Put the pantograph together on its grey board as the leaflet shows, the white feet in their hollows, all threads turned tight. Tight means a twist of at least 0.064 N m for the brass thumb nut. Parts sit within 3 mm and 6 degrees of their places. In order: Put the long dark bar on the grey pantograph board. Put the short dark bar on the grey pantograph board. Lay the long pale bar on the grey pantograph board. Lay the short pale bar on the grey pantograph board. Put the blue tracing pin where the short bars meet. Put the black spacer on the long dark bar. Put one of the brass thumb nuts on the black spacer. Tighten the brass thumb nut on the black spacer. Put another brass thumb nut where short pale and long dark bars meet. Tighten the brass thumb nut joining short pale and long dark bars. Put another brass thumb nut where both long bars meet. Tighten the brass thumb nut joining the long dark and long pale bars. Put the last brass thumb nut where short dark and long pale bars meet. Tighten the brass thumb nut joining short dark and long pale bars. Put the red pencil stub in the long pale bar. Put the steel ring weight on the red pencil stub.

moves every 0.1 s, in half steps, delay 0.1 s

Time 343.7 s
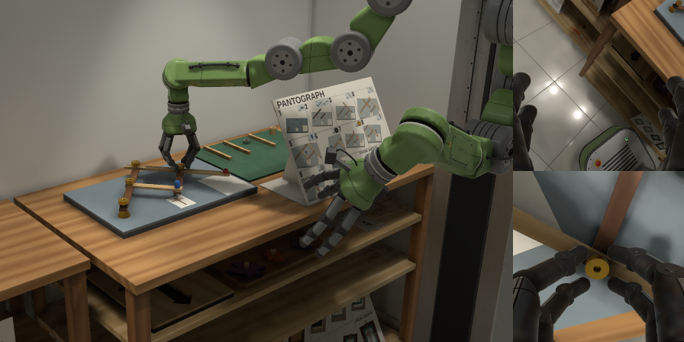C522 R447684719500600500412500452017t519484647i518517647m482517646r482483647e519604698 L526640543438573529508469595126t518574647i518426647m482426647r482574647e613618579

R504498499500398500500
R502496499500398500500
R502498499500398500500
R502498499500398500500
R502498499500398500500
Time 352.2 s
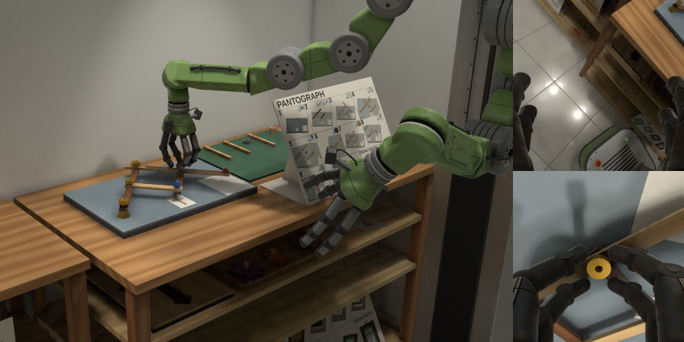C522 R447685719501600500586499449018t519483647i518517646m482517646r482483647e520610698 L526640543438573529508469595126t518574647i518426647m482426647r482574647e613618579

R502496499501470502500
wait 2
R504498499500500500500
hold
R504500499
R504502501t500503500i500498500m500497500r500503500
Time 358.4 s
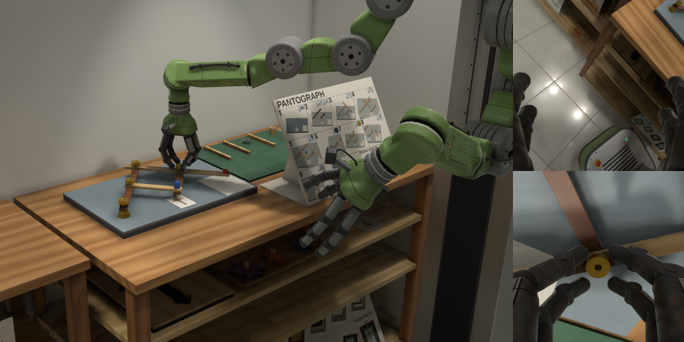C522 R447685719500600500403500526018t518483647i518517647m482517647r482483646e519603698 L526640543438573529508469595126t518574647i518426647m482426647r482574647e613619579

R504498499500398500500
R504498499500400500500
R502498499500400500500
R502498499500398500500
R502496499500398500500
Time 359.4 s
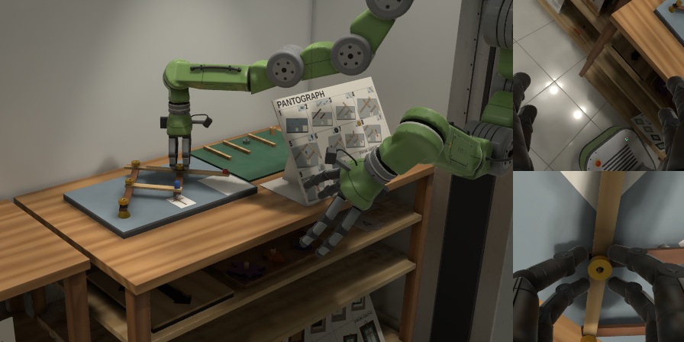C522 R447685719500600500510500401018t518483647i518517647m482517647r482483646e520609698 L526640543438573529508469595126t518574647i518426647m482426647r482574647e613619579

R502498499500400500500
R502496499501400502500
R504498499501402502500
R504498499500420500500
R504498499500442500500
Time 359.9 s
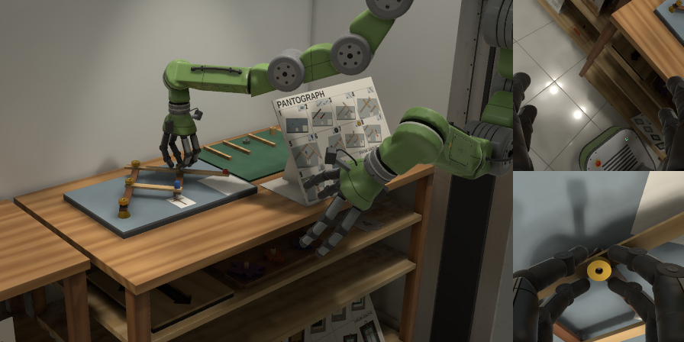C522 R447685719500600500586500449018t518483647i518517647m482517647r482483646e521611697 L526640543438573529508469595126t518574647i518426647m482426647r482574647e613619579

R504498499500470500500
R502498499
hold
hold
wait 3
R504496501
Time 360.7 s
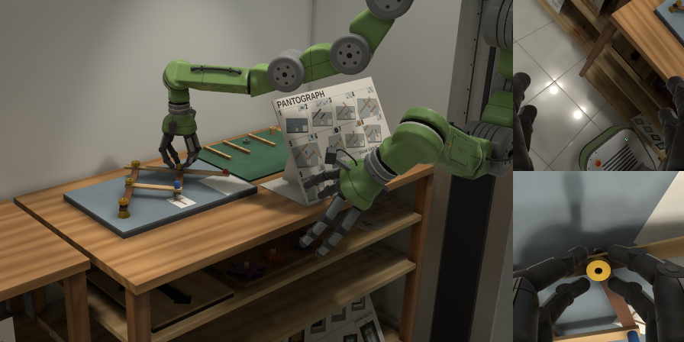C522 R447685719500600500594500466018t518483647i518517647m482517647r482483646e520611697 L526640543438573529508469595126t518574647i518426647m482426647r482574647e613619579

hold
hold
hold
R501500497
R499502496t500503500i500497500m500497500r500502500
Rt500505500i500495500m500495500r500504500
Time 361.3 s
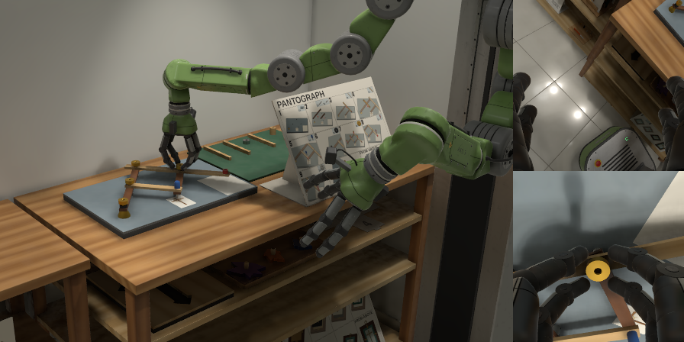C522 R447685719500600500594500466018t518483647i518517647m482517647r482483646e521612697 L526640543438573529508469595126t518574647i518426647m482426647r482574647e613619579

Rt500505500r500504500
Rt500505500i500495500m500495500r500504500
Rt500505500i500495500m500495500r500505500
Rt500505500i500495500m500495500
Rt500505500i500495500m500495500r500505500
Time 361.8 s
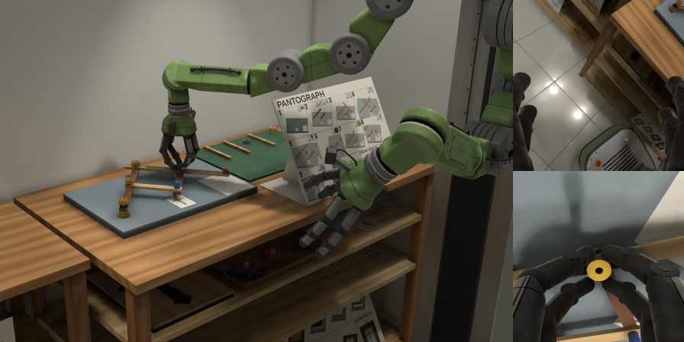C522 R447685719500600500594500466003t518491647i518510647m482510647r482489646e520611697 L526640543438573529508469595126t518574647i518426647m482426647r482574647e613619579

Rt500504500i500495500m500495500r500505500
R502498499500502500500t500503500i500496500r500505500
R502498499500522500500t500504498i500494497m500494497r500505498
R504498499500548500500t500511494i500484492m500484492r500514493
R504498499501576502500t500515493i500479489m500479489r500519490
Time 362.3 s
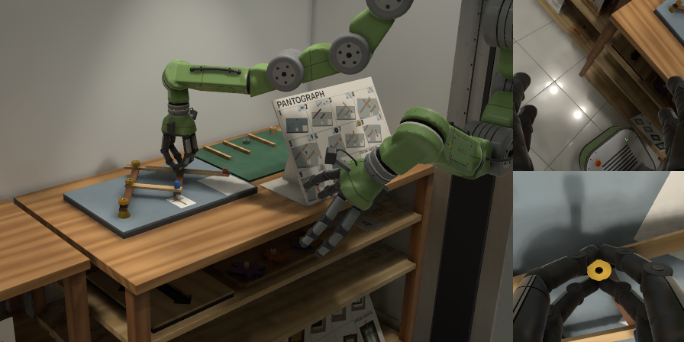C522 R447686718500600500589500455000t518494647i518507647m482507647r482493647e520611697 L526640543438573529508469595126t518574647i518426647m482426647r482574647e613619579

R502496499501596502500t500517491i500476487m500476487r500522488
R502496499500606500500t500519490i500474485m500474485r500524486
R502496499500610500500t500521488i500471482m500471482r500527483
R502496499500608500500t500523486i500468479m500468479r500530480
R504498499500608500500t500525484i500465476m500466476r500533477
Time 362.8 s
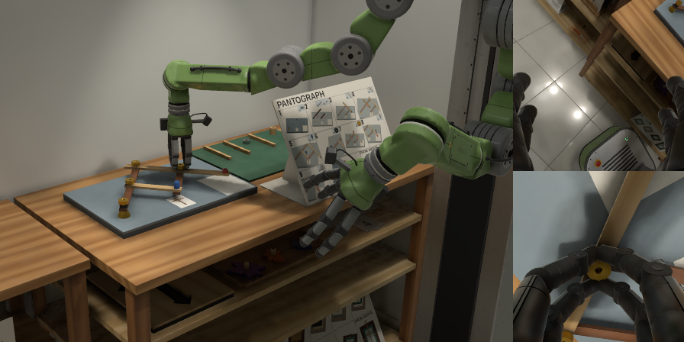C522 R447685719500600500517500401000t518495646i518505646m482505646r482495646e520609697 L526640543438573529508469595126t518574647i518426647m482426647r482574647e613619579

R502496499500610500500
R502498499500608500500
R502498499500608500500
R502496499500610500500
R502496499501610502500
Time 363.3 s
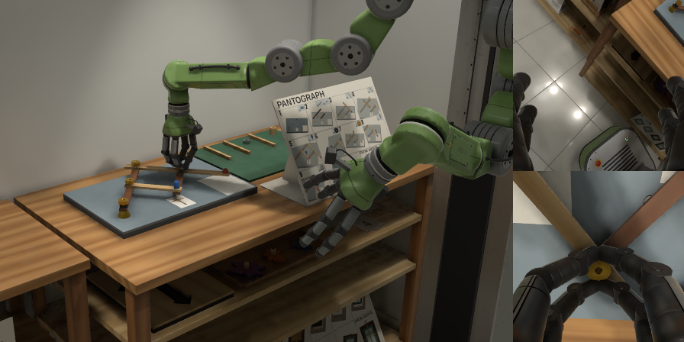C522 R447686719501600500424500435000t519496646i518505646m482505646r482495645e519605698 L526640543438573529508469595126t518574647i518426647m482426647r482574647e613619579

R504496499501608502500e502500499
R504498499500608500500e502508499 Le497500499
R502496499500608500500
R502498499500610500500
R502498499500610500500
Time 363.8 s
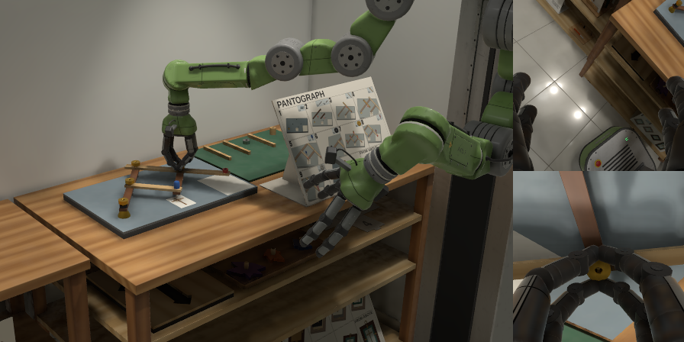C522 R447686719500600500405500532000t519496646i518505646m482505646r482495645e519604698 L526640543438573529508469595126t518574647i518426647m482426647r482574647e613619579

R504496499501608502500
R504496501501608502500
R504498499500608500500
R502496499500610500500
R502496499500610500500
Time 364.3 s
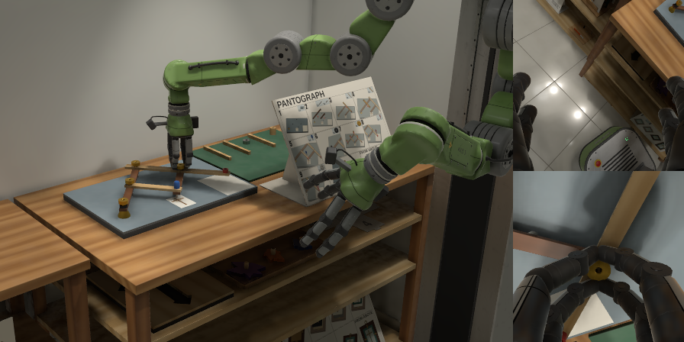C522 R447686718500600500479500598000t519496646i518505646m482505646r482495645e518600698 L526640543438573529508469595126t518574647i518426647m482426647r482574647e613619579

R502498499501604502500
R502496499501584502500
R504498499500562500500i500467477m500466477r500532479
R502496499500534500500t500513491i500478485m500477485r500521486
Rt500494499i500501497m500503498r500497499
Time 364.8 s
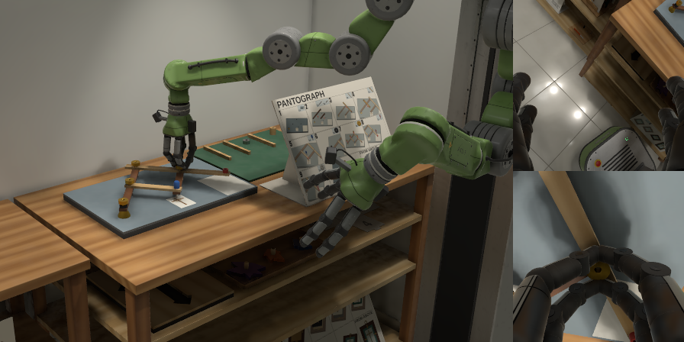C522 R447686719500600500554500584000t519497646i518504646m482503646r482497644e517597698 L526640543438573529508469595126t518574647i518426647m482426647r482574647e613619579

R504498499500502500500t500480501i500519501m500519501r500480502
Ri500521502m500521502r500478503
Rt500485501i500520502m500520502r500477503
Rt500494500i500510501m500510501r500490501
Ri500503500m500503500r500497500
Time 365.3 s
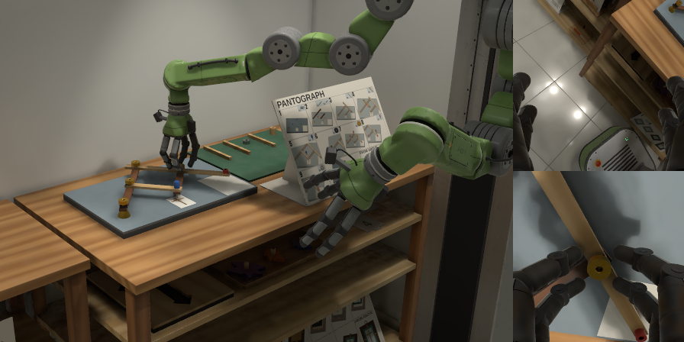C522 R447686718500600500556500583031t519476646i518524647m482524647r482476647e517597698 L526640543438573529508469595126t518574647i518426647m482426647r482574647e613619579

R502498499500498500500
R503498501500494500500
R504496501500486500500
R508496499500476500500
R511498501501468502500
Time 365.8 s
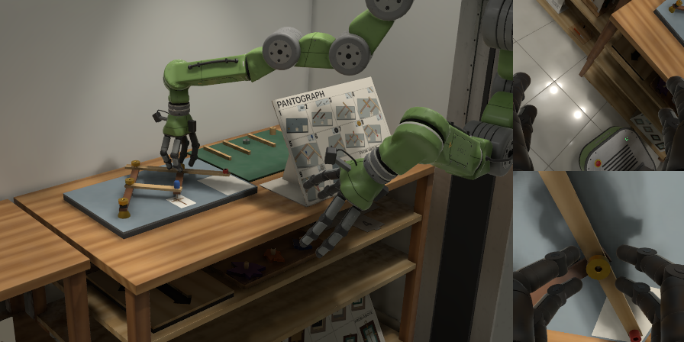C522 R447685719500600500549500587034t519475646i518525647m482525647r482474647e517597698 L526640543438573529508469595126t518574647i518426647m482426647r482574647e613619579

R511498501501464502500
R511498501500464500500
R511498501500464500500
R509498501500462500500
R511498501500462500500
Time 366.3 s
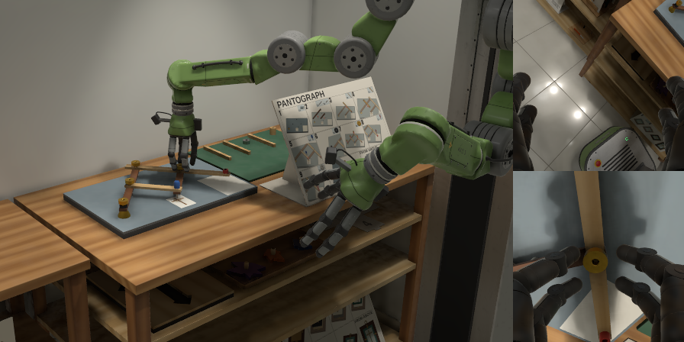C522 R449685719500600500517500599034t519475646i518525647m482525647r482474647e520599698 L526640543438573529508469595126t518574647i518426647m482426647r482574647e613619579

R511496501500464500500
R509496501500468500500
R508498499500472500500
R506498500500480500500
R504498501500488500500
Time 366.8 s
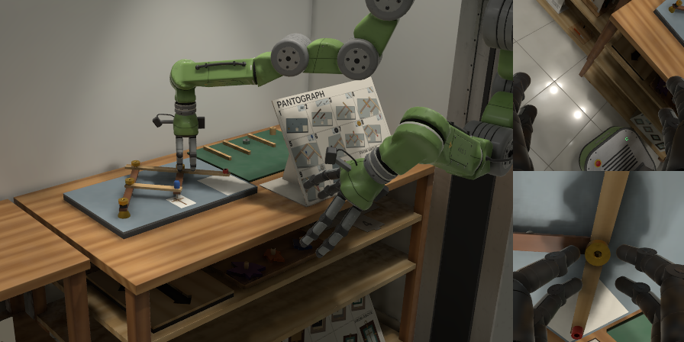C522 R451685719500600500486500599034t519475646i518525647m482525647r482474647e522601698 L526640543438573529508469595126t518574647i518426647m482426647r482574647e613619579

hold
R504498499
hold
hold
R502500499
R503502501t500502500i500497500m500497500r500503500e498506501
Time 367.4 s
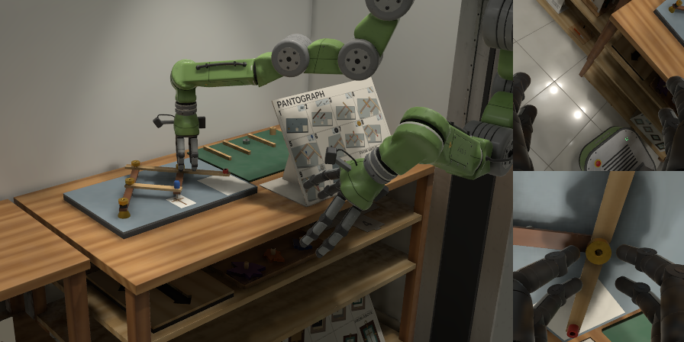C522 R452685719500600500483500599034t519475646i518525647m482525647r482474647e523602698 L526640543438573529508469595126t518574647i518426647m482426647r482574647e613619579

Rt500504500i500495500m500495500r500505500e500508500
Rt500504500i500495500m500495500
Rt500504500i500495500m500495500r500505500
Rt500504500i500495500m500495500r500505500
Rt500504500i500495500m500495500r500505500
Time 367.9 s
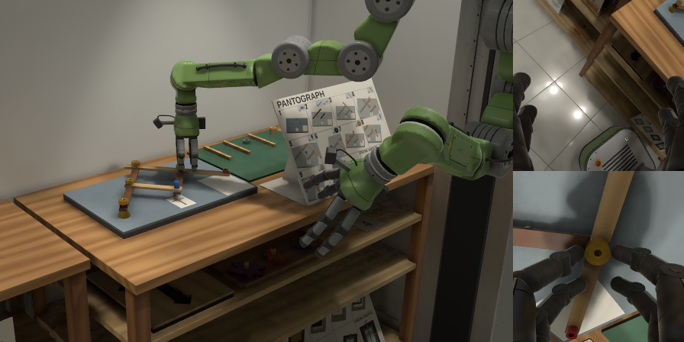C522 R452686720500600500483500599024t519480646i518520647m482520647r482480647e523603698 L526640543438573529508469595126t518574647i518426647m482426647r482574647e612619579

Rt500499500i500499500m500495500r500505500
Rt500499500m500495500r500505500
Rm500495500r500505500
Rm500495500r500505500
Rm500495500r500505500
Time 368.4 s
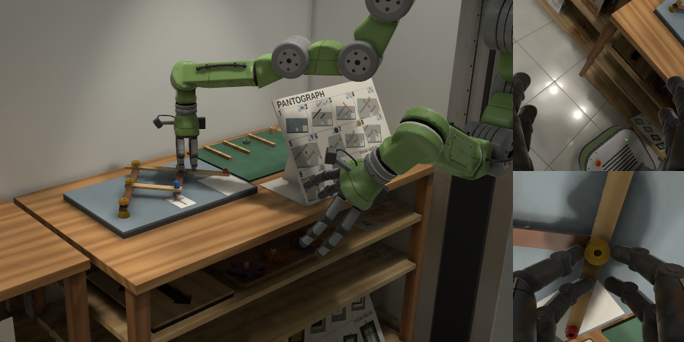C522 R452686720500600500483500599023t519480647i518519647m482512647r482487647e523603698 L526640543438573529508469595126t518574647i518426647m482426647r482574647e612619579

Rm500495500r500505500
Rm500494500r500505500
Rr500505500
Rt500504499i500493498m500495498r500505498
Rt500511496i500483493m500486492r500514492
Rt500517493i500475489m500478486r500521487
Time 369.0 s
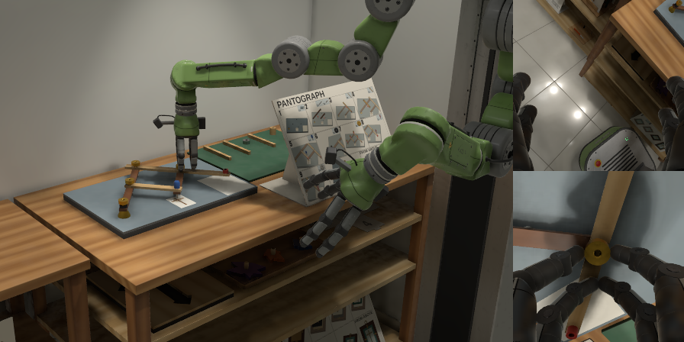C522 R452686720500600500483500599021t519480646i518518647m482506647r482493647e523603698 L526640543438573529508469595126t518574647i518426647m482426647r482574647e612619579

Rt500517493i500475489m500478487r500522487
Rt500517493m500478487
R503498497500508500500
R503498497500516500500
R502498495500524500500
R502498493500532500500
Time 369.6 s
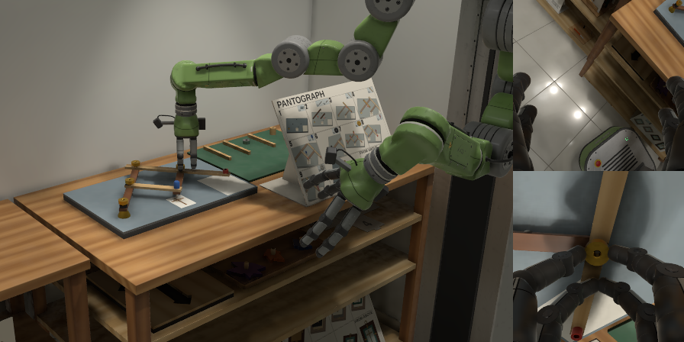C522 R452686719500600500491500600019t519482646i518516646m482505645r482494645e523602697 L526640543438573529508469595126t518574647i518426647m482426647r482574647e612619579

R502498493500536500500
R502498493500538500500
R502498493500538500500
R502498493500536500500
R500498494501536502500
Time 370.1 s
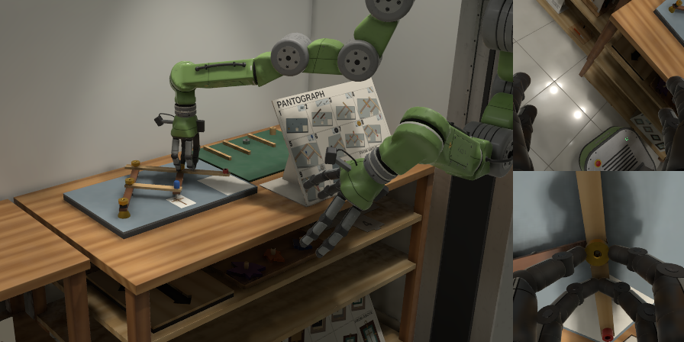C522 R452686718500600500526500597019t518482646i518517646m482505645r482494645e522601697 L526640543438573529508469595126t518574647i518426647m482426647r482574647e612619579

R500498494501536502500
R502498493500534500500
R500498494500528500500
R502498495500516500500
hold
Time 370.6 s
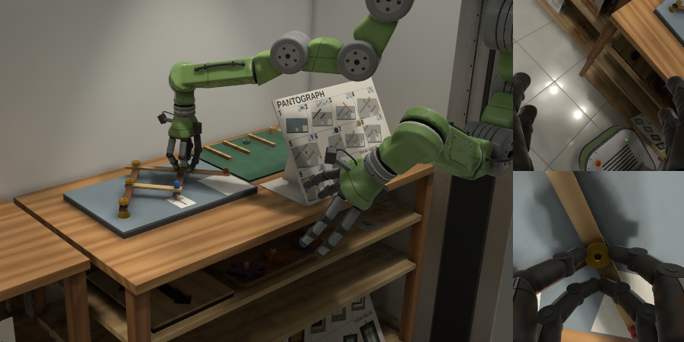C522 R451686717500600500553500585018t518483646i518517646m482505645r482494645e522599696 L526640543438573529508469595126t518574647i518426647m482426647r482574647e612619579

hold
Rt500512495i500481492m500483491r500517491
Rt500504499i500493498m500494498r500506498
Rt500499500i500501500m500501500r500499500
Rt500499500i500501500m500501500r500499500
Rt500498500i500501500m500501500r500498500
Rt500498500i500501500m500502500r500498500
Rt500494500i500504500m500507500r500493500
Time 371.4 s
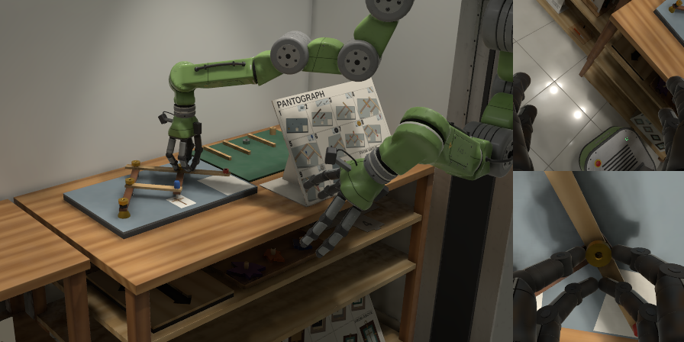C522 R451686716500600500553500584024t518480646i518520647m482507646r482492646e522599696 L526640542438573529508469595126t518574647i518426647m482426647r482574647e612619579

Rt500492500i500508499m500516500r500485500
Ri500506499m500516500r500485500
Rt500498501i500502500
Rt501502500
hold
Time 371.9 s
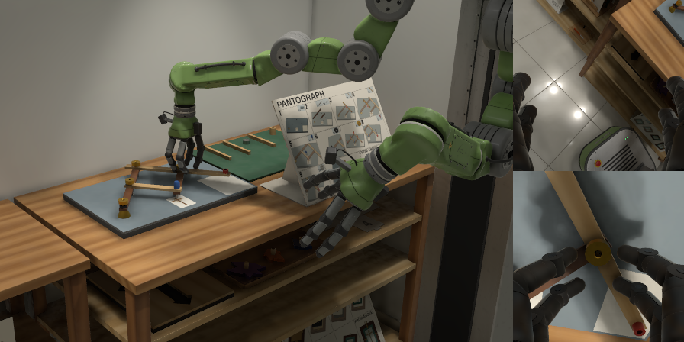C522 R451686716500600500553500585037t518473647i518526646m482523646r482477646e522599696 L526640543438573529508469595126t518574647i518426647m482426647r482574647e612619579

hold
R502488499m500501500 Le501488504
R502474499t500502501i500498500m500499501r500501501e502494499
R502456499t500502500i500495499m500496500r500503500e509506497 Le500496500
R504446499t500508498i500487497m500488497r500512497e511510496 Le499498498
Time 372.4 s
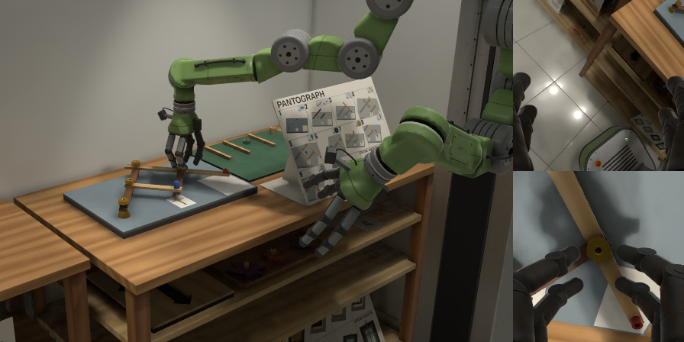C522 R451683716500600500553500585032t519476647i518524647m482524647r482476646e522598696 L526640543438573530508469595126t518574647i518426647m482426647r482574647e613618579

R502442499t500501500i500499500m500499500r500501500e508504497 Le499494498
R502452499
R502464499
R502476499
hold
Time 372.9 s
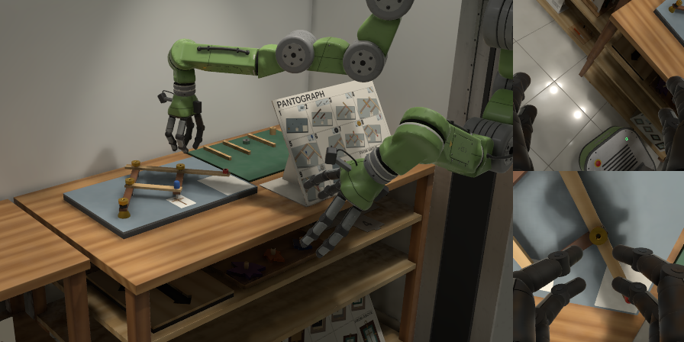C522 R451670716500600500553500585028t519478647i518522646m482522647r482478646e525599695 L526640543438573529508469595126t518574647i518426647m482426647r482574647e613617580

R503496501i500501500
hold
hold
hold
R502488499 L502488499
R502474499 L502476499
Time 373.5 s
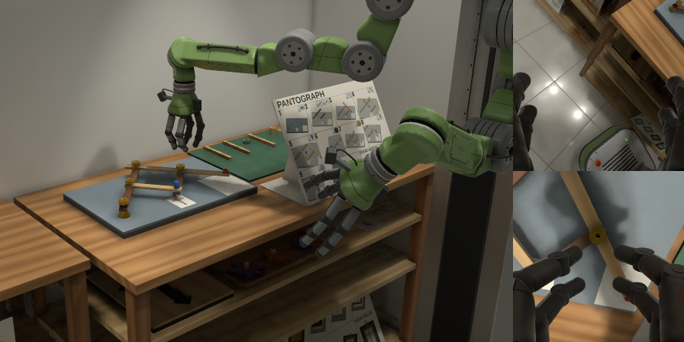C522 R451670716500600500553500585029t519477647i518523647m482522647r482478647e525598695 L526640543438573529508469595126t518574647i518426647m482426647r482574647e613617580

hold
R504494499
hold
hold
hold
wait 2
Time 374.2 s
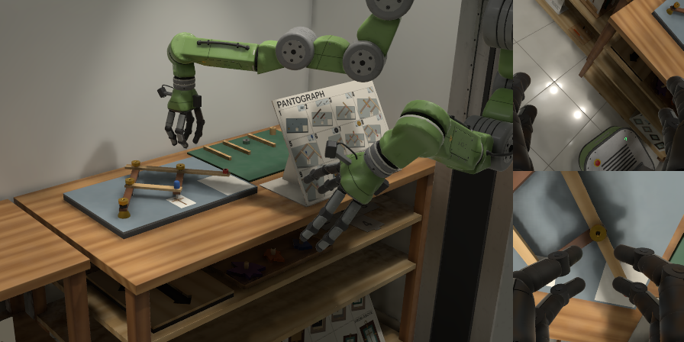C522 R451667716500600500553500585029t519477647i518523647m482522647r482478647e525596695 L526637543438573529508469595126t518574647i518426647m482426647r482574647e612616579

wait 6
R507496508500496500500
R513492519502492499500e504510505 Le499498498
R521488537503488497500e508516510 Le499496498
R531484555507480496500
R539480571509474495500
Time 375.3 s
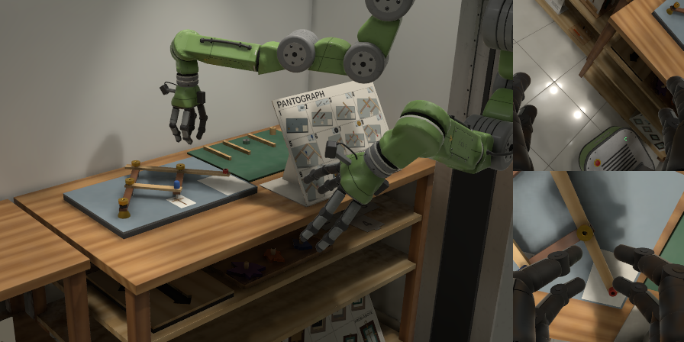C522 R454665722501600502547497588029t519477647i518523647m482522647r482478647e526598697 L526637542438573530508469595126t518574647i518426647m482426647r482574647e612616579

R546476584508470493500
R547476588508468491500
R548474589508466491500
R548474589509466489500
R548474589509468489500
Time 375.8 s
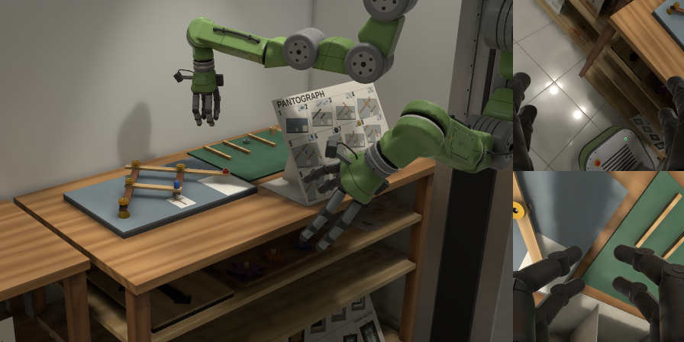C522 R466659746506599510518489598029t519477647i518523647m482522647r482478647e531599704 L526637543438573529508469595126t518574647i518426647m482426647r482574647e613616579

R548474589507468489500
R548474589507468489500
R548474589506468487500
R547474588506468487500
R548474589508468487500
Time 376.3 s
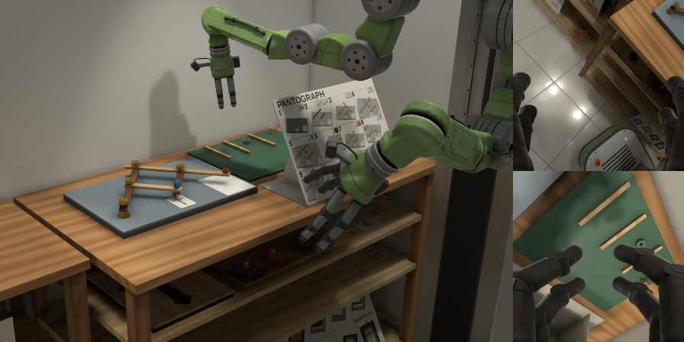C522 R479652771513597519485483597029t519477647i518523647m482522647r482478647e533597713 L526637543438573529508469595126t518574647i518426647m482426647r482574647e612616579

R548474589506468487500
R549474587506468485500
R549476587506468485500
R549478587506468485500
R551484582506468485500
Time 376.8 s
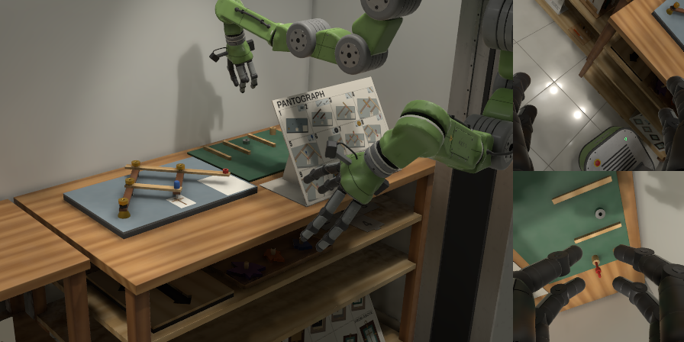C522 R492646796519594528454483587029t519477647i518523647m482522647r482478647e535596723 L526637543438573529508469595126t518574647i518426647m482426647r482574647e612616579

R561500568505470484500
R569518554503472484500
R578534543503472484500
R584544537503472484500
R583548533503472484500
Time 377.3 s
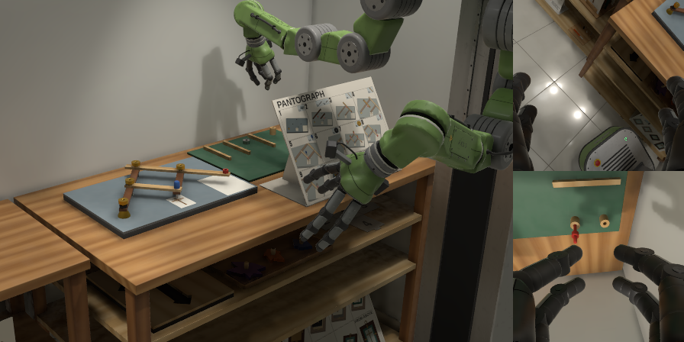C522 R510650813524590535430491571029t519477647i518523647m482522647r482478647e541600729 L526637543438573529508469595126t518574647i518426647m482426647r482574647e612616579

R581548532503474484500
R568550525502480487500
R551552520501484489500
R531548510502490493500
R514540504
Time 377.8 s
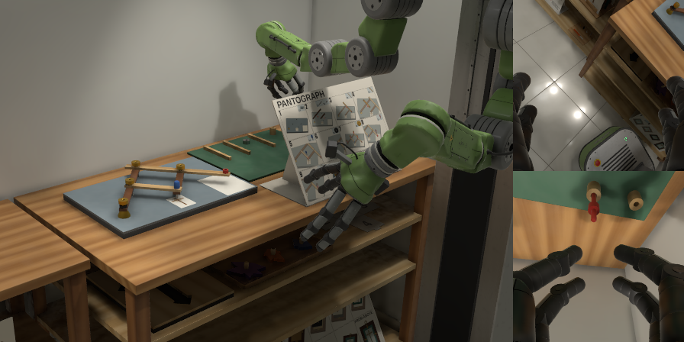C522 R528664820527587541417500556029t519477647i518523647m482522647r482478647e550610728 L526637543438573529508469595126t518574647i518426647m482426647r482574647e612616579

R506530500
R502516499
R502506499
hold
hold
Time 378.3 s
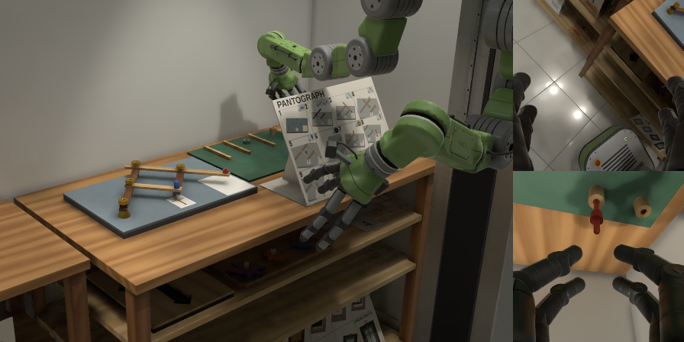C522 R529670820527587542416500555029t519477647i518523647m482522647r482478647e551613728 L526637543438573529508469595126t518574647i518426647m482426647r482574647e612616579

hold
R502498499497502503500
R504498501494504506500
R507500502489508512500
R507502502482512517500
R507500502479516518500
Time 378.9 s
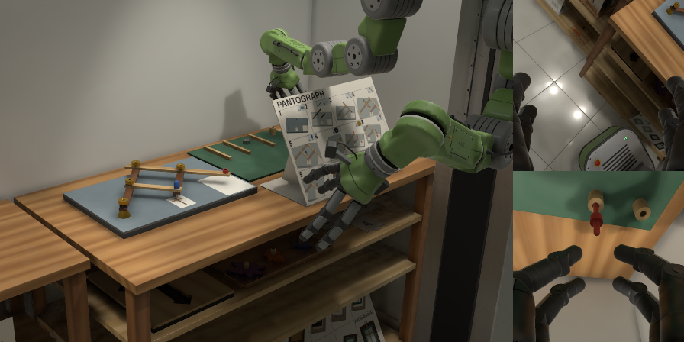C522 R529671821523591535419498559029t519477647i518523647m482522647r482478647e551611730 L526637543438573529508469595126t518574647i518426647m482426647r482574647e612616579

R507500502479516518500
R507500502479516518500
R507500502479516518500
R507500502482514515500
R506500500485512512500
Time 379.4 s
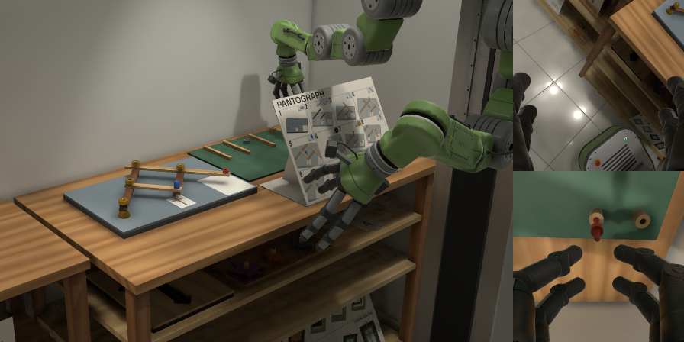C522 R530672821512598514429498571029t519477647i518523647m482522647r482478647e553602740 L526637543438573529508469595126t518574647i518426647m482426647r482574647e612616579

R504498501488508508500
R504498501494504506500
hold
R501498497
R501496497500500500500
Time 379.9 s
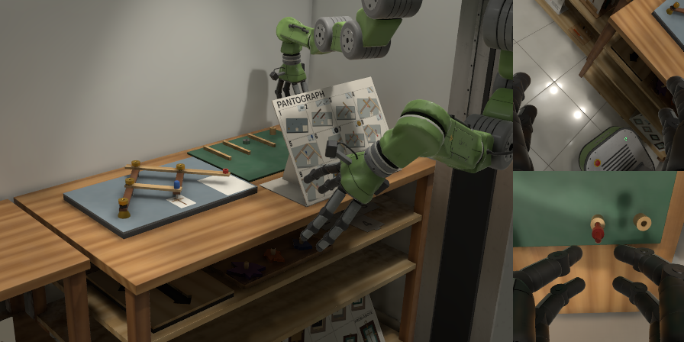C522 R531672821507600506433500574029t519477647i518523647m482522647r482478647e554597746 L526637543438573529508469595126t518574647i518426647m482426647r482574647e612616579

R501498497
R502500499
R502508499
R502516499
R501526497
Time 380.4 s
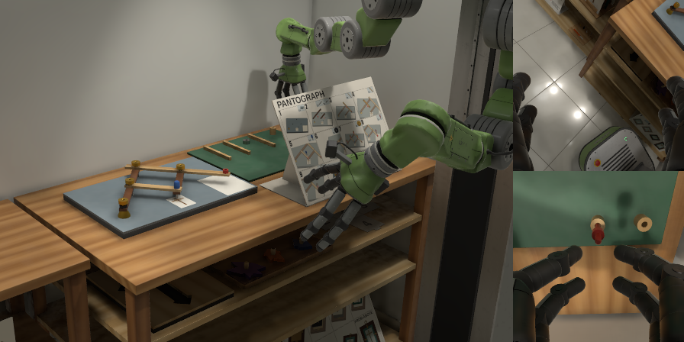C522 R531673821507600506433500575029t519477647i518523647m482522647r482478647e554597746 L526637543438573529508469595126t518574647i518426647m482426647r482574647e612616579

R501536497
R501536497
R502528499
R502526499
R502522499
